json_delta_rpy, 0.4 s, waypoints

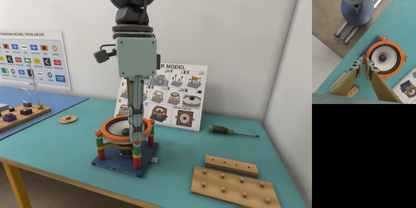R 469 -395 137, 0 0 -100, 84 54 0, 10. Camera 95 -565 375, 89 27 -36, 30 -95 2

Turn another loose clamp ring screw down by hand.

{"arm": {"position": {"x": 0.0, "y": 0.1, "z": 0.1}, "rotation": {"roll": 0.0, "pitch": 0.0, "yaw": -2.3}, "grip": 0.04}}
